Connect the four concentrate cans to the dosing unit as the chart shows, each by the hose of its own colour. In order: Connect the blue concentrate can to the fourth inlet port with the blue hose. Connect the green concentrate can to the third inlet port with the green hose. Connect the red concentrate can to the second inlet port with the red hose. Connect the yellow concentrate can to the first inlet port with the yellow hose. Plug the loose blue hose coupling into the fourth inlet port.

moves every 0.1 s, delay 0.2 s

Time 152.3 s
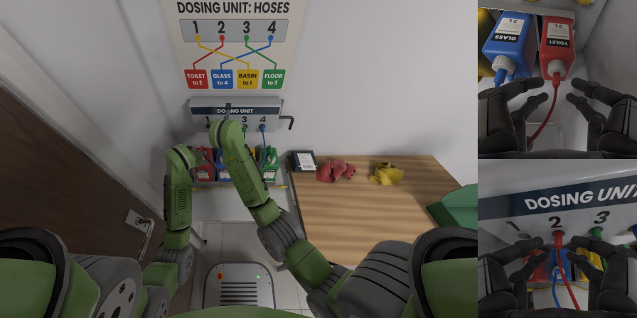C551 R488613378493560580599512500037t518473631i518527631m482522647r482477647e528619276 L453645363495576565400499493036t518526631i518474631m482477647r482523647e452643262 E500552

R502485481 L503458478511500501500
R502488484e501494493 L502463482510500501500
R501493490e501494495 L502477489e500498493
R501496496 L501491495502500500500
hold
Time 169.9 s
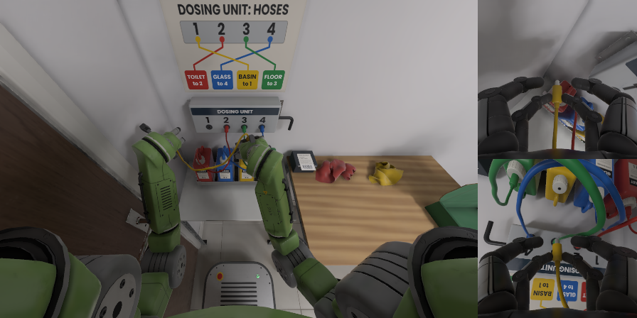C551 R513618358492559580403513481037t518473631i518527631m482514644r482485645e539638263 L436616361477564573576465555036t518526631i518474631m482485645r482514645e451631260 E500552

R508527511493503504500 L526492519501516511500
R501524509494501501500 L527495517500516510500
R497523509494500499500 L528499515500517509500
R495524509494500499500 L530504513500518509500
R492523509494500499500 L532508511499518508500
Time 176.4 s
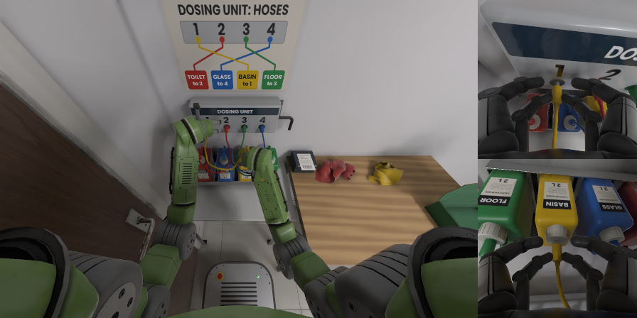C551 R513655370492577563401499489037t518473631i518527631m482514644r482485645e541642267 L467619387505560580600492500036t518526631i518474631m482485645r482513644e456628277 E500552

R500507500 L500499506
hold
hold
R501502500 L500501501
R500500500 L500501500
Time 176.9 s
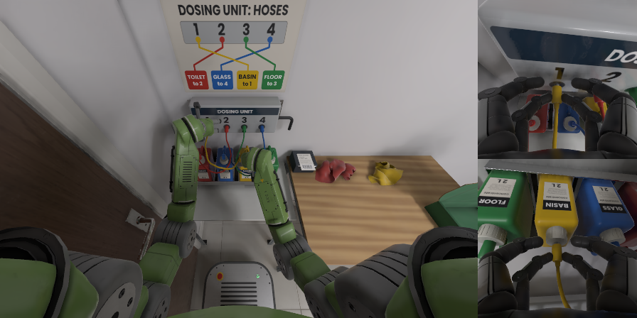C551 R513656371492577563401499489037t518473631i518527631m482514644r482486644e541643267 L467619388505560580600492500037t518527631i518474631m482485645r482513644e456628278 E500552

L500500500
R500500499
hold
hold
hold
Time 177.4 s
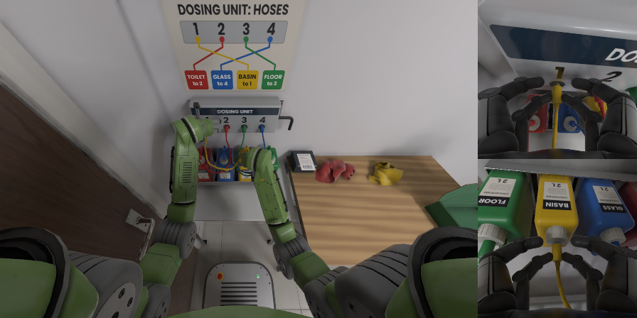C551 R513656370492578563401499489037t518473631i518527631m482514644r482486645e541642267 L467619388505560580600492500037t518527631i518474631m482485645r482513644e456628277 E500552

Rm500511500r500489500
Rm500508498r500491499
Rm500508498r500492498 L500500500
Rm500508500r500493500
Rm500504503r500498502
Rm500501503r500500503
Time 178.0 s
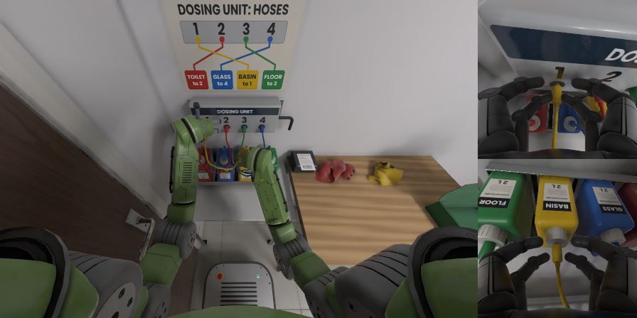C551 R513656370492578562401498489037t518473631i518527631m482520643r482478643e541643267 L467619388505560580600492500037t518527631i518474631m482485645r482513644e456628277 E500552

hold
Rm500498501
hold
hold
hold
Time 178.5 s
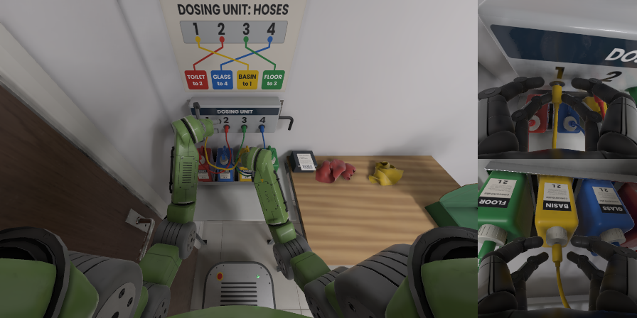C551 R513656370492578562401498489037t518473631i518527631m482523646r482477646e541643267 L467619388505560580600492500037t518527631i518474631m482485645r482513644e455628277 E500552

hold
Lm500514495r500487495
Lm500489499r500510499
Lm500491498r500508498
Lr500508498
Lm500493501r500509501
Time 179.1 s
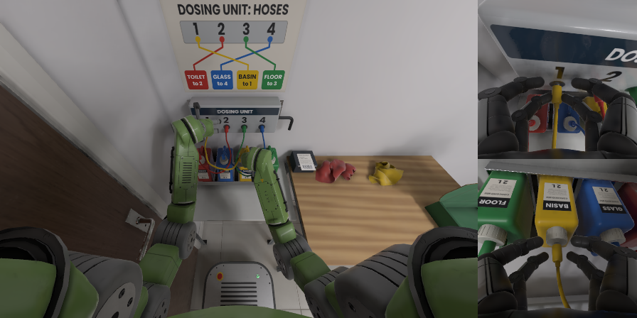C551 R513656370492578562401498489037t518473631i518527631m482523646r482477646e541643267 L467619388505560580600492500037t518527631i518474631m482484645r482514644e455628277 E500552

Lm500498503r500504503
Lm500500503r500501503
Lm500503502r500498502
Lr500498501
Lr500499501
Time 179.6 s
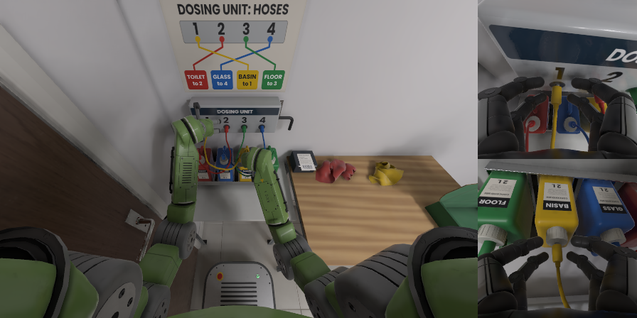C551 R513656370492578562401498489037t518473631i518527631m482523646r482477646e541643266 L467619388505560580600492500037t518527631i518474631m482475646r482525645e455628277 E500552

hold
hold
hold
R500496499 L500499495500500501500
R500492498501499500500 L500498491
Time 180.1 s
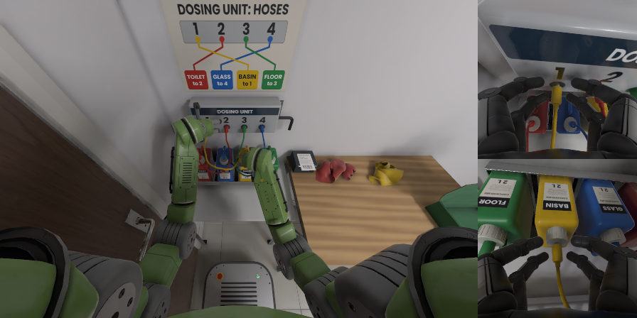C551 R513656370492578562401498489037t518473631i518527631m482523646r482477646e541642266 L467619388505560580600492500036t518526631i518474631m482477646r482523647e455628277 E500552

R500490498501499499500 L500498488
R501491498 L500498489
R500494498 L500499493
R500497499 L500499497
hold
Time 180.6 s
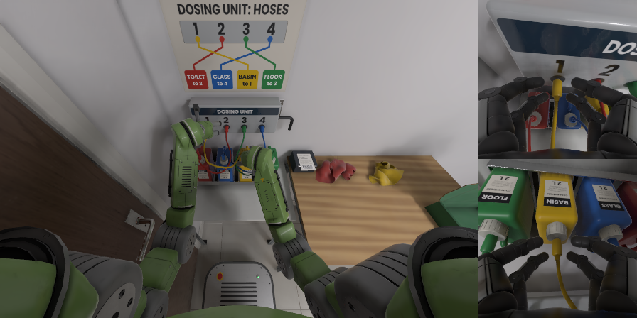C551 R513653369492577563401499488037t518473631i518527631m482523646r482477646e541642267 L467619384504560580600493500036t518526631i518474631m482477646r482523647e455629274 E500552

hold
Rm500490501r500509501
Rm500491502r500509502
Rm500490501r500510501
Rm500491499r500510499
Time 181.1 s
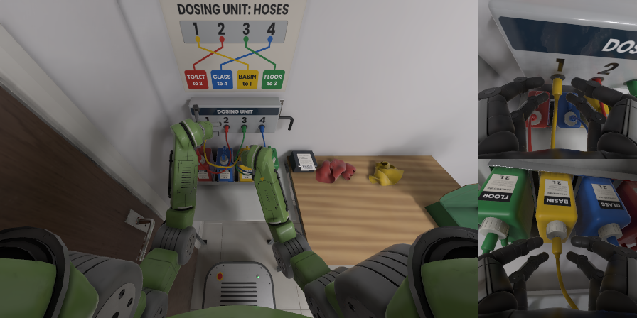C551 R513652369492577563401499488037t518473631i518527631m482522647r482478646e541642267 L467619383504560580600493500036t518526631i518474631m482477646r482523647e455629273 E500552

hold
Rm500493498r500508498
Rm500489497r500511497
Rm500486496r500514496
Rm500484494r500515495
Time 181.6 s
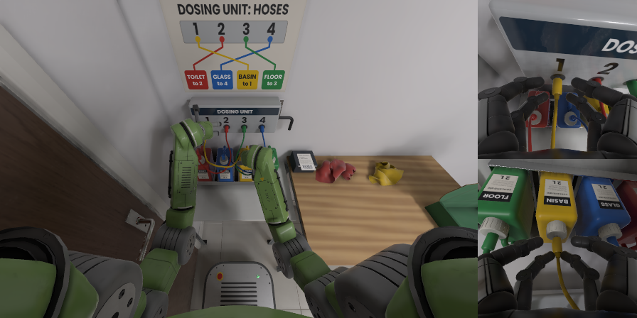C551 R513652369492577563401499488037t518473631i518527631m482512648r482488648e541642267 L467619383504560580600493500036t518526631i518474631m482477646r482523647e455629274 E500552

Rm500482493r500516494
Rm500482491r500517492
hold
Lm500501500r500498500
Lm500510501r500490501
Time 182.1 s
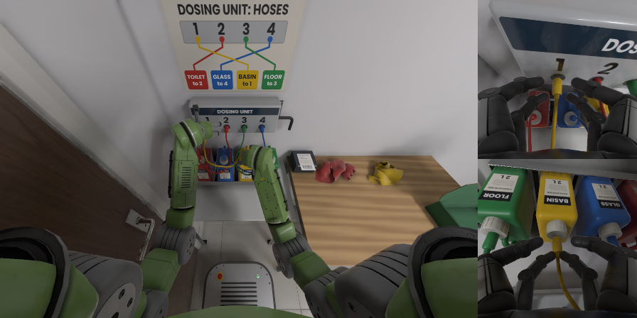C551 R513652369492577563401499488037t518473631i518527631m482510648r482490648e541642267 L467619384504560580600493500036t518526631i518474631m482477646r482523647e455629274 E500552

hold
Lm500511500r500489500
Lm500508499r500491499
Lm500508499
Lm500512497r500491498
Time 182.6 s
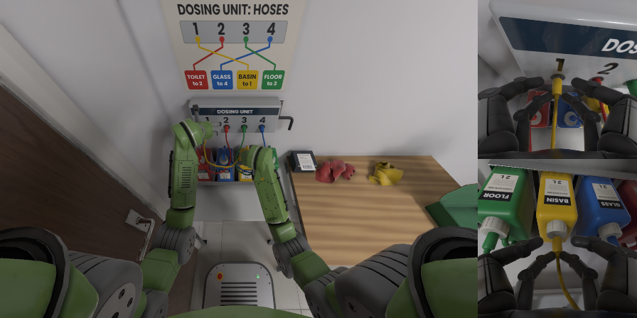C551 R513652369492577563401500488037t518473631i518527631m482510648r482490648e541642267 L467619384504560580600493500036t518526631i518474631m482486648r482514648e455629274 E500552

Lm500514496r500487496
Lm500516494r500484494
Lm500518493r500482492
Lm500518491r500481491
hold
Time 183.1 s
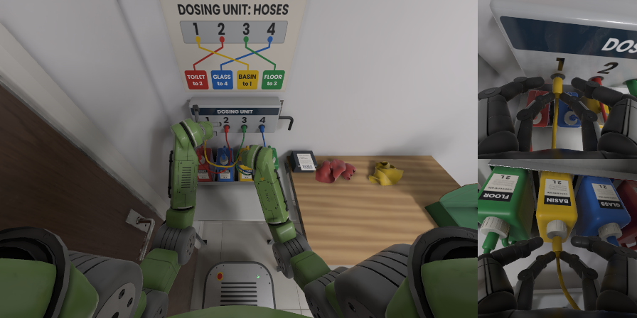C551 R513652370492577563401500488037t518473631i518527631m482510648r482490648e541642268 L467619383504560580600493500036t518526631i518474631m482490648r482510648e455629274 E500552

hold
R500504502 L501501503
R499507504 L501503506
R499510503 L501502509
R500513502m500496498r500503498 L501502511m500504498r500497498
R500518502m500495497r500505497 L500501513m500506498r500495498
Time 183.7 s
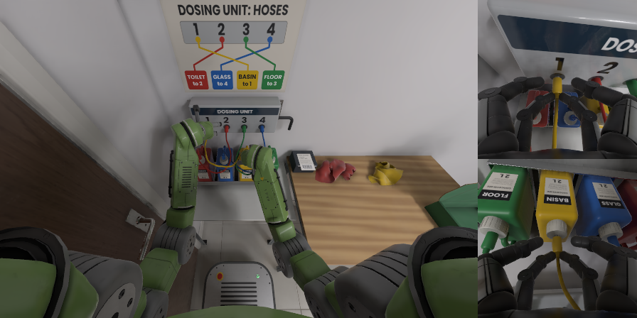C551 R512652371492577564401500488037t518473631i518527631m482510648r482490648e541642269 L467619384504560580600493500036t518526631i518474631m482490647r482510647e455629275 E500552

R500523503m500493497r500507497 L500502514m500508497r500494497
R500525504m500491497r500510497 L500503516m500511497r500492498
R500526504m500489497r500512498 L501504515m500513497r500490497
R500522503m500488498r500510500 Lr500488498
R500522502 L500502515
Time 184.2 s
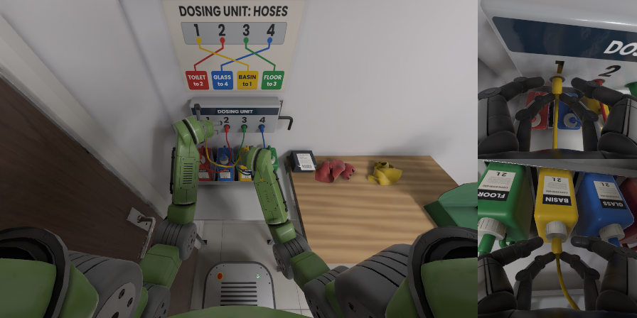C551 R512655373492575565401500488037t518473631i518527631m482510646r482489646e541643269 L467620388504561579600493500036t518526631i518474631m482489646r482510646e456628279 E500552

R501522500 L500501515
R501521498 L500499514
R500513500 L500500510
R500505501 L500501505
R500504502 L500501504
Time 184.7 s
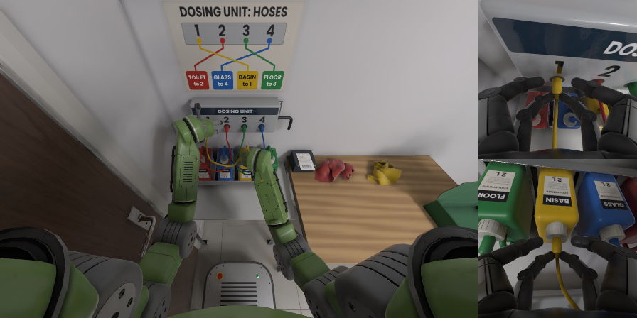C551 R513654374492574567401500488037t518473631i518527631m482510648r482488648e542643270 L467620389504562579600493500036t518526631i518474631m482489648r482510647e456628281 E500552

hold
Rm500498497r500505496
hold
R500505501m500498497
R500503500m500495496r500509495 L500501504
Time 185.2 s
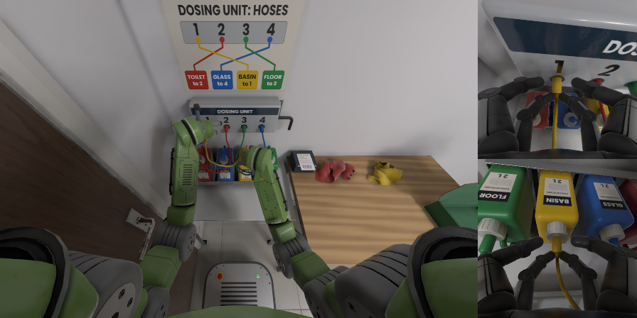C551 R512654372492576564401500488037t518473631i518527631m482510648r482489649e541642269 L467619386504561579600493500036t518526631i518474631m482489648r482509648e456628277 E500552

R500500500m500493497r500512495 L500501501
R500498500m500490497r500515494 L500501499
R500497499 L501501498m500504498r500498498
R500497499 Lm500506496r500497497
Lr500498497
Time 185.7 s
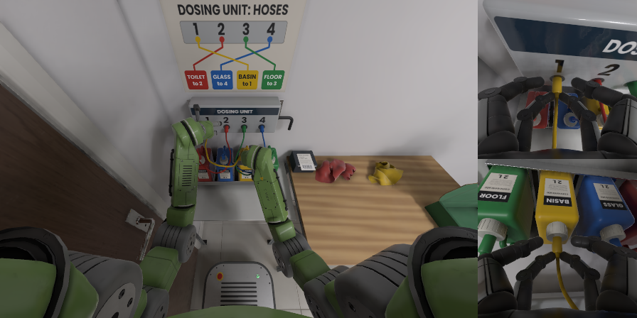C551 R512654371492577563401499488037t518473631i518527631m482511646r482490646e541642268 L467619385504561580600493500036t518526631i518474631m482489648r482510648e455629275 E500552

Lm500508495r500496496
Lm500511494r500493496
Rm500510500r500490500 Lm500513494r500491496
Rm500509499r500491499
Rm500509498r500491498
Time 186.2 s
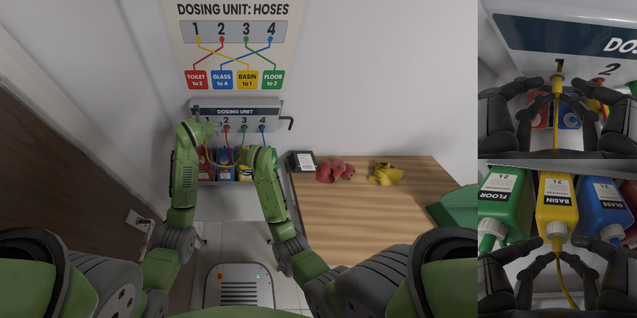C551 R513653370492578563401499488037t518473631i518527631m482511647r482490647e541642268 L467620384504560580600493500036t518526631i518474631m482490646r482510646e455629274 E500552

Rm500510500r500489500
Rm500506501r500494501 Lm500503501r500497501
Rm500503501 Lm500505501r500495501
R500499499r500500501 Lm500507501r500491501
Lm500510498r500490499
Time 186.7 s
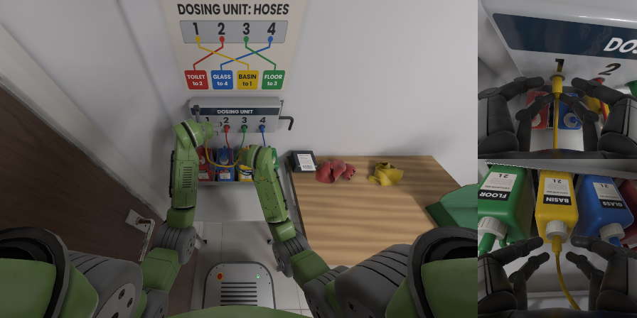C551 R513653370492577563401499488037t518473631i518527631m482523646r482477646e541642268 L467620384504560580600493500037t518527631i518474631m482490647r482510646e456629274 E500552

Lm500512496r500488497
Lm500512494r500488494
hold
hold
Lm500487501r500512501
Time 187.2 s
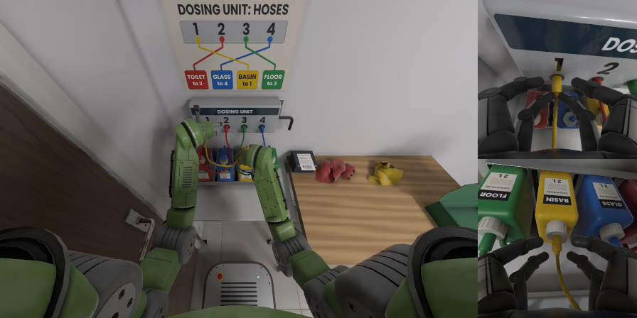C551 R512653371492577563401499488037t518473631i518527631m482523646r482477647e541642268 L467620384504560580600493500036t518526631i518474631m482489649r482509649e455629274 E500552

Lr500511501
Lm500487501r500512500
Lm500491499r500511499
Lm500498498r500505499
L500499498m500501498r500502499
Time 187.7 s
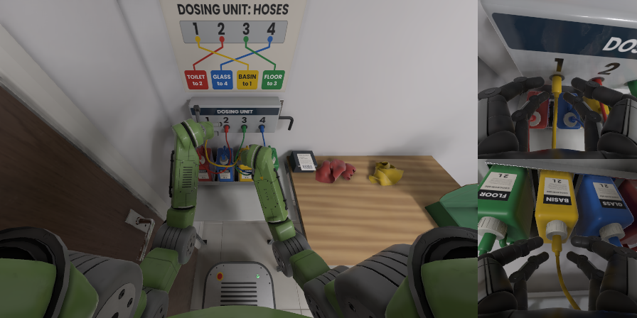C551 R512653371492577563401499488037t518473631i518527631m482523646r482477647e541642268 L467620384504560580600493500036t518526631i518474631m482477650r482519649e455629274 E500552

hold
Lm500501499
Lr500500499
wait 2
R501493492 L500495495
R502487486 L499490491
R503481481 L499485487
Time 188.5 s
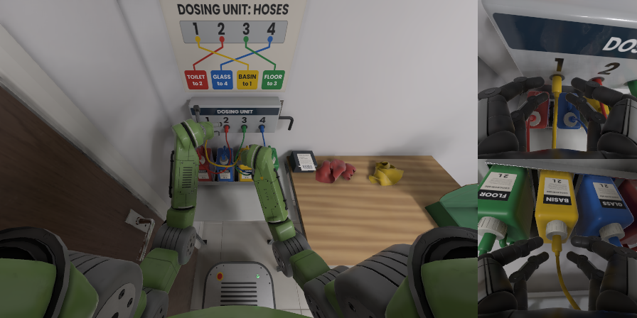C551 R512653371492577563401499488037t518473631i518527631m482523646r482477647e541642268 L467620384504560580600493500036t518526631i518474631m482477647r482522647e455629274 E500552

R502481479 L499485486
R501486486 L500489490
R501494494
hold
R500500500
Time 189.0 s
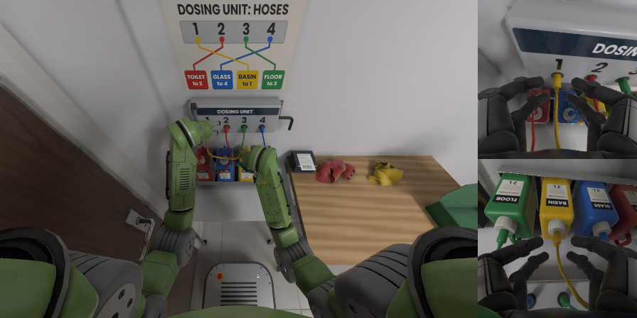C551 R513646363492577563401499488037t518473631i518527631m482523646r482477647e541641265 L467614379504560580600493500036t518526631i518474631m482477647r482523646e455628273 E500552

hold
hold
R500499497
L500499498
R500499498 L500499498
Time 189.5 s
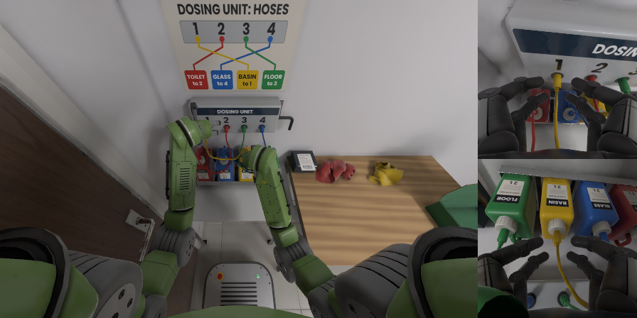C551 R513645363492578563401499488037t518473631i518527631m482523646r482477647e541641265 L467614379504560580600493500036t518526631i518474631m482477647r482523646e455628272 E500552

hold
hold
Rt500503502i500499502m500499501r500501501
Rt500517509i500495511m500495503r500504504
Rt500534511i500490520m500496508r500509507
Rt500548505i500484521m500489507r500511507
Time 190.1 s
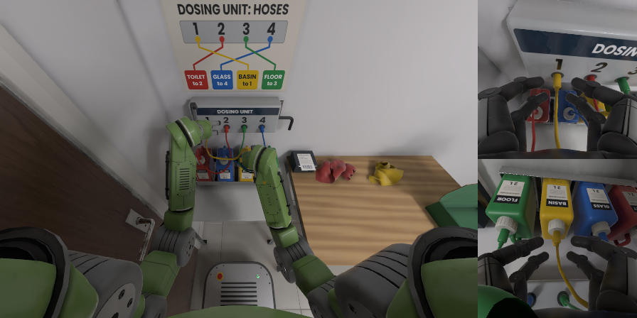C551 R513645363492578563401499488035t518475632i518526632m482523647r482477647e541641265 L467614379504560580600493500036t518526631i518474631m482477647r482523646e455628272 E500552

Rt500553490i500487513m500489505r500510504
Ri500489504m500491501
Rt500523486i500488500m500495500r500505500
Rt500516489i500484499m500496500r500503500
Ri500483499
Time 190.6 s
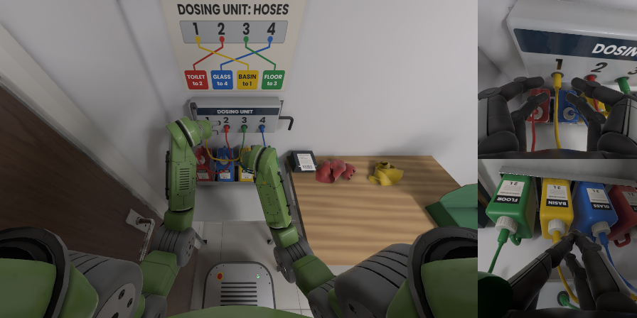C551 R513645363492578563401499488000t518524643i518532657m482512655r482488655e541641265 L467614379504560580600493500036t518526631i518474631m482477647r482523646e455628272 E500552

R502494496502500500500 L501498498
R504485490504500500500r500501500 L501497496
R507475484507500501500 L500495492
R510466478509500501500 L500492489501500500500
R511460473511500501500 L500489485
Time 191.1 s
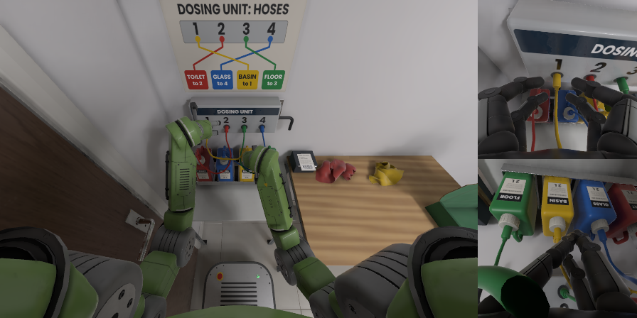C551 R514642360492575565401500488000t518524643i518534658m482509656r482490656e542641263 L467614378504560580600493500036t518526631i518474631m482477647r482523646e455628272 E500552

R511455469513501502500 L500487481
R510457473513501502500 L499484476502500500500
R508460478512501501500 L499480472503500500500
R506464485511500501500 L498477466504500500500
R503466490510500501500t500513490i500483500 L498474461505500500500
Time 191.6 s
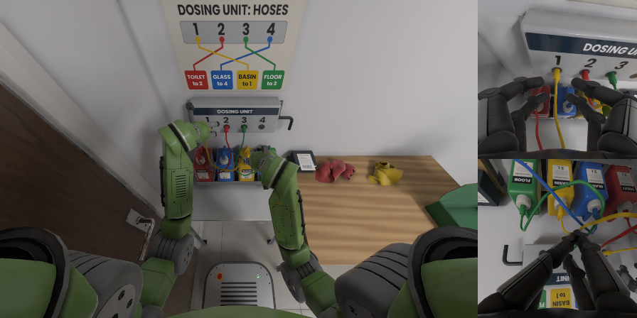C551 R519621349490561578401499488000t518524643i518534658m482509656r482491655e545642256 L466607370504558581600493500036t518526631i518474631m482477647r482523646e455627269 E500552

R501467493510500501500t500513489 L498474460506500500500
R500466494511500501500t500514487i500484500e499496500 L499475461506500500500e498500487
R501472495509500501500i500485500 L499482470504500500500
R501486498t500516485i500488500 L500491485502500500500
Rt500517484
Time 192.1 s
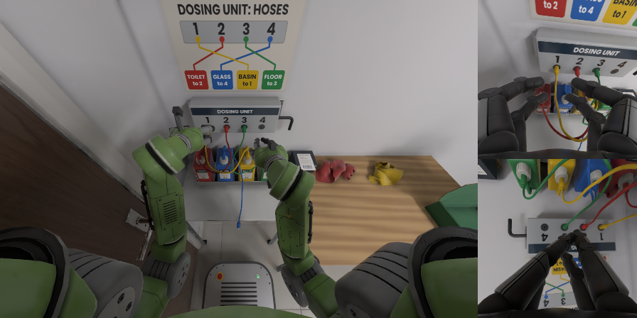C551 R520603345489546588401500488000t518522644i518534658m482509656r482491655e545640253 L466594351505550587600493499036t518526631i518474631m482477647r482523646e454628258 E500552

Le498496492
Rt500515485i500489500e500501500 Le498495492
Rt500514486
Rt500514485i500489500
Ri500490500
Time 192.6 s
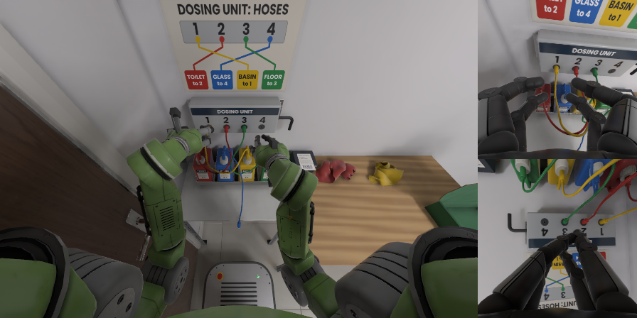C551 R521602345489544589401500488000t518523642i518534658m482509656r482491655e545640253 L466594349505549587600493499036t518526631i518474631m482477647r482523646e453628255 E500552

Rt500509490i500494500m500504501r500497501
R500499499t500484505i500507500m500520502r500480502
Rt500451512i500526495m500543498r500458498
Rt500421509i500540490m500554493r500445492
Rt500417497i500538489m500548489r500452489
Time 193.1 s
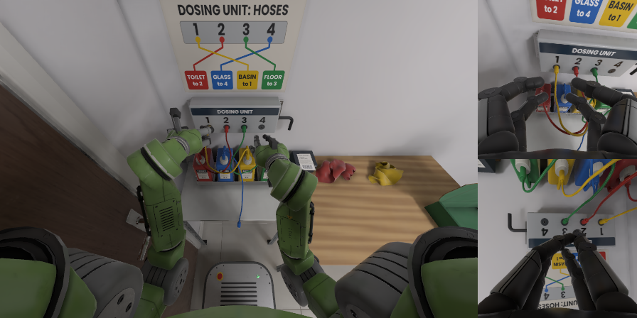C551 R521602345489544589401500488004t518515643i518535658m482519657r482481657e545640254 L465594350505549587600493499036t518526631i518474631m482477647r482523646e453628255 E500552

Rt500446491
Rt500476493i500514494
Rt500495498
hold
Rt500511501i500509496m500496500r500504500
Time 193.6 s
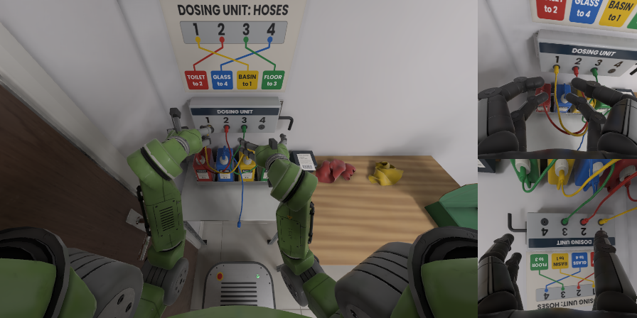C551 R521602345489544589401500488126t518423645i518570650m482573647r482427647e545640254 L465594350505549587600493499036t518526631i518474631m482477647r482523646e453628255 E500552

Rt500524506i500508497m500482505r500518505
Rt500533506i500494502m500478505r500522505
Rt500530504i500487505m500478504r500522504
Rt500521500i500484505m500478502r500522502
Rt500514498i500488503m500481500r500519500
Rt500511497i500492501m500484499r500516499
